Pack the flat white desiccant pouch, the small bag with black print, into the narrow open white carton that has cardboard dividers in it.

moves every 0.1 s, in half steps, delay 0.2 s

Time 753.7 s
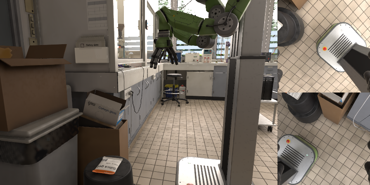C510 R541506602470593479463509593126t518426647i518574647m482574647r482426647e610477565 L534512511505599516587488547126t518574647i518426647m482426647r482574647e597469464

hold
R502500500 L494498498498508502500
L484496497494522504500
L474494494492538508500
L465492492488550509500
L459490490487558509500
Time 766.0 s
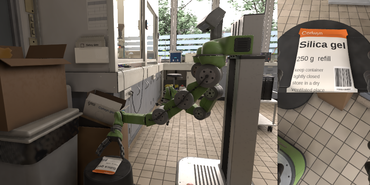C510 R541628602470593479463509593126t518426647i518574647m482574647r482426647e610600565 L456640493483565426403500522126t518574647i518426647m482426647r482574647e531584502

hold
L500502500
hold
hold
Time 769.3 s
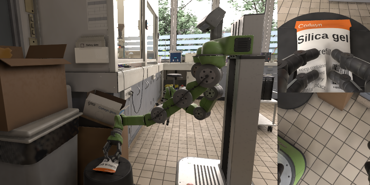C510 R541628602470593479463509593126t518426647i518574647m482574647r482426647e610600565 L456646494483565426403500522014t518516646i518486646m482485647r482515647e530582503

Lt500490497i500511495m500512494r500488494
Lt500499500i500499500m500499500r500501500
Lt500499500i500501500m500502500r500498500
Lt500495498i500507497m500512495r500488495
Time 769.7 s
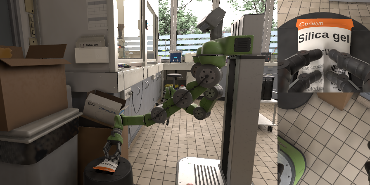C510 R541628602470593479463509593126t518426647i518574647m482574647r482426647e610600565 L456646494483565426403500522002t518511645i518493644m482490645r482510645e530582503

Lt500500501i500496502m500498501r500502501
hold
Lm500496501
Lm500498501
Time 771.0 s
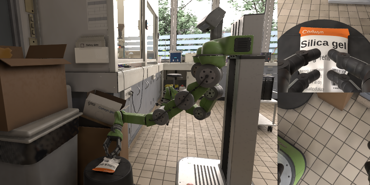C510 R541628602470593479463509593126t518426647i518574647m482574647r482426647e610600565 L456638494483566427403500522009t518513646i518488647m482487647r482513647e532585501

L502444498
hold
L500492498
hold
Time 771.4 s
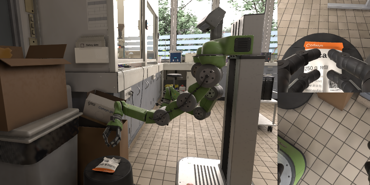C510 R541628602470593479463509593126t518426647i518574647m482574647r482426647e610600565 L456622494483566427403500523009t518513646i518488647m482487647r482513647e533585501

hold
L502498500t500504500i500495500m500495500r500504500
Lt500510500i500489500m500490500r500510500
Lt500515500i500485500m500485500r500515500
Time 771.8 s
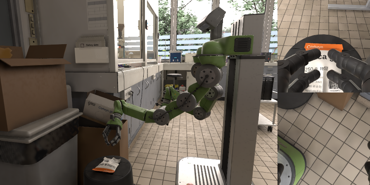C510 R541628602470593479463509593126t518426647i518574647m482574647r482426647e610600565 L456621493483565426403500522010t518513647i518488647m482487647r482513647e533584501

Lt500517500i500482500m500482500r500518500
Lt500517500i500482500m500481500r500519500
Lt500517500i500481500m500481500r500519500
Lt500518500i500481500m500481500r500519500
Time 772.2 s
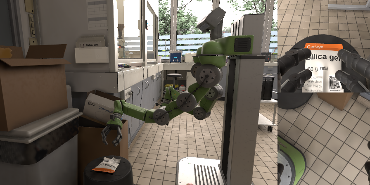C510 R541628602470593479463509593126t518426647i518574647m482574647r482426647e610600565 L456621494483565426403500522044t518531647i518471647m482471647r482529647e533584501

Lt500518500i500481500m500481500r500519500
Lt500518500i500481500m500481500r500518500
Lt500519499i500481499m500482499r500518499
Lt500518499i500482499m500482499r500518499
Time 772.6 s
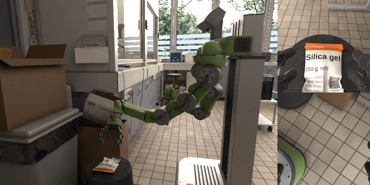C510 R541628602470593479463509593126t518426647i518574647m482574647r482426647e610600565 L456621494483565426403500522089t518553647i518448647m482448647r482552647e533584501

Lt500510500i500487499m500487499r500513499
Lt500505501i500493500
Lt500503500
Lt500501500
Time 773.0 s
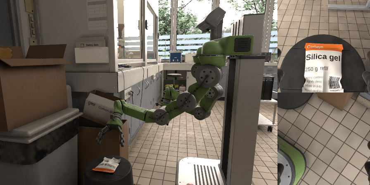C510 R541628602470593479463509593126t518426647i518574647m482574647r482426647e610600565 L456621494483565426403500522126t518572646i518427646m482427646r482573646e533584501

hold
hold
hold
L500522498
L500550496
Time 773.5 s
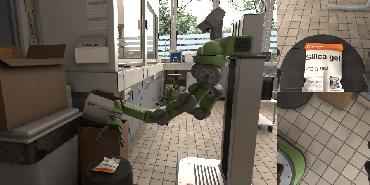C510 R541628602470593479463509593126t518426647i518574647m482574647r482426647e610600565 L456621494483565426403500522126t518574647i518426647m482426646r482574646e533584501

L500576494
L500586494
L500580494502502500500
L502564496
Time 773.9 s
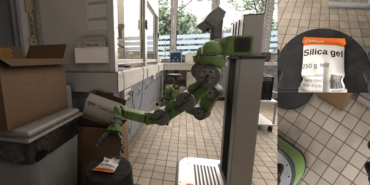C510 R541628602470593479463509593126t518426647i518574647m482574647r482426647e610600565 L455633493484565426402500522126t518574647i518426647m482426646r482574646e533585501

L502546498
L500534500
L500524500
L500518500
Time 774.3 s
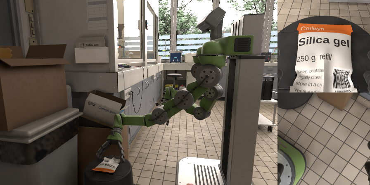C510 R541628602470593479463509593126t518426647i518574647m482574647r482426647e610600564 L455645492483566426403500522126t518574647i518426647m482426646r482574646e531583502

hold
hold
hold
L504506500t500494500i500506500m500507501r500494501
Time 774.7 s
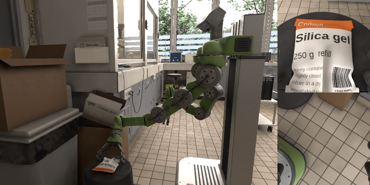C510 R541628602470593479463509593126t518426647i518574647m482574647r482426647e610599564 L455648492483566427403500523126t518574647i518426647m482425646r482573646e529582502

Lt500489500i500511500m500513501r500488500
Lt500489500i500511500m500514501r500487501
Lt500491500i500510500m500515502r500486501
Lt500494499i500511499m500515501r500485501
Lt500495500i500511500m500515501r500485501
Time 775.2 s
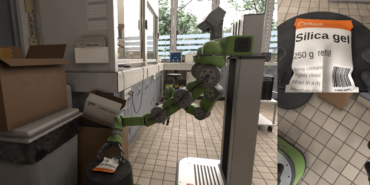C510 R541628602470593479463509593126t518426647i518574647m482574647r482426647e610600565 L455648492483566427403500523111t518564647i518436647m482430645r482568646e529582502

L504508496500500500500t500496500i500511500m500515501r500485501
Lt500495500i500512500m500515501r500485501
Lt500494500i500511500m500516501r500485501
Lt500494500i500511500m500516502r500486501
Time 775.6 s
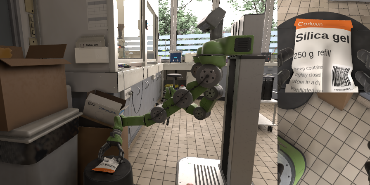C510 R541628602470593479463509593126t518426647i518574647m482574647r482426647e610600565 L455648493483566427403500523092t518556647i518449647m482439645r482558646e529582502

Lt500493500i500512500m500515501r500486501
Lt500493500i500512500m500514501r500487501
Lt500493500i500512500m500514501r500488500
Lt500493500i500512500m500512500r500488500
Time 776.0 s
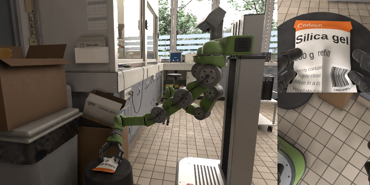C510 R541628602470593479463509593126t518426647i518574647m482574647r482426647e610600565 L455647492483566427403500523071t518549647i518462647m482448646r482549646e529582502

Lt500493500i500512500m500512500r500488500
Lt500490500i500513500m500512500r500488500
Lt500488500i500507500m500512500r500488500
Lt500488500i500506500m500512500r500488500
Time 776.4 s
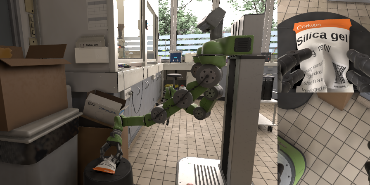C510 R541628602470593479463509593126t518426647i518574647m482574647r482426647e610600565 L455648493482566427403498523050t518541647i518475647m482461647r482546646e530582502

Lt500488500i500504500m500501500r500488500
Lt500488500m500500499r500488500
Lt500488500r500490500
Lt500494500r500488500
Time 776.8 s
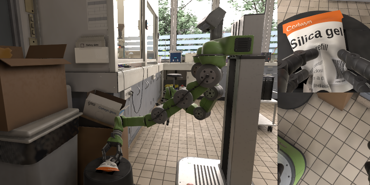C510 R541628602470593479463509593126t518426647i518574647m482574647r482426647e610600565 L456649492482566427403499523024t518525647i518485647m482469647r482536647e530583502

Lt500495500r500488500
Lr500488500
Lt500499500i500502500m500501500r500494500
Lt500492497i500514495m500514498r500489496
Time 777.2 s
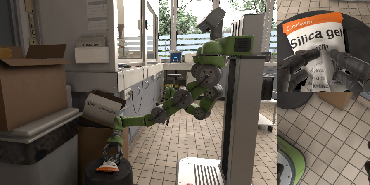C510 R541628602470593479463509593126t518426647i518574647m482574647r482426647e610600565 L455649492483566427403500523012t518515647i518487647m482467647r482524647e530582502

Lt500499500i500500499m500502500r500496499
Lt500501500i500497500m500506500r500498499
Lm500506501
Lm500511500r500499500
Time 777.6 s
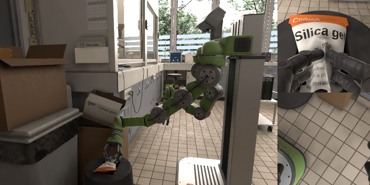C510 R541628602470593479463509593126t518426647i518574647m482574647r482426647e610600565 L455649492483566427403500523001t518510646i518493645m482474646r482520647e529582502

Lm500512500r500499500
Lt500494498i500508497m500508497r500490497
Lt500486494i500519491m500519492r500478491
Lt500481491i500527486m500528487r500468486
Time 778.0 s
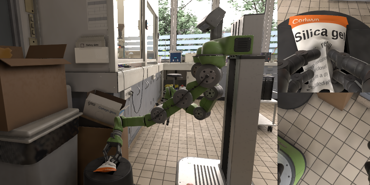C510 R541628602470593479463509593126t518426647i518574647m482574647r482426647e610600565 L455649492483566427403500523009t518513646i518487646m482478647r482522647e530582502

Lt500485493i500522489m500526489r500470487
Li500520490m500525490r500473489
Lt500490495i500514493m500523491r500476490
Lt500491496i500513494m500520492r500479492
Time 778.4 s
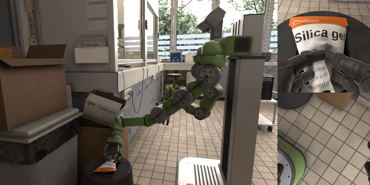C510 R541628602470593479463509593126t518426647i518574647m482574647r482426647e610600565 L455648492483566427403500523000t518506644i518497643m482478646r482519646e529582502

Lt500492497i500511495m500518493r500481493
Lt500501501i500499501m500506499r500494499
Lt500497499i500505499m500512497r500488497
Lt500506501i500490503m500510500r500493500
Li500491502m500513499r500492499
Li500491502m500515499r500491499
